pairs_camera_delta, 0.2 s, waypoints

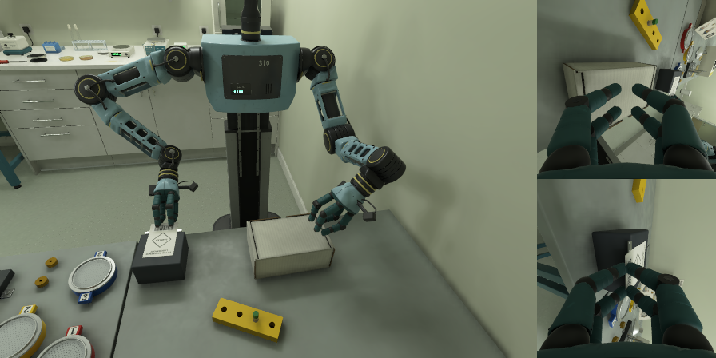R -299 128 789, 10 88 -46, 9 -47 -88, 0, tips 18 -5 129, 19 6 130, -19 5 130, -19 -5 130. L 133 118 713, -67 69 27, -69 -43 -59, 13, tips 18 15 131, 19 -14 131, -19 -15 131, -19 15 131. Base. Camera 1469, 4 -80 -60

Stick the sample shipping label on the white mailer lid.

R: position x=+0 y=-2 z=+1 rotation rx=+0.7 ry=+0.0 rz=-0.1 thumb thumb_x=+0 thumb_y=+25 thumb_z=-17 index index_x=+0 index_y=-39 index_z=-33 middle middle_x=+0 middle_y=-38 middle_z=-32 ring ring_x=+0 ring_y=+37 ring_z=-33 | L: position x=+0 y=+0 z=+0 grip=+1 thumb thumb_x=+0 thumb_y=+0 thumb_z=+0 index index_x=+0 index_y=+0 index_z=+0 middle middle_x=+0 middle_y=+0 middle_z=+0 ring ring_x=+0 ring_y=+0 ring_z=+0 | base forward=+0 left=+0 turn_left=+0.0
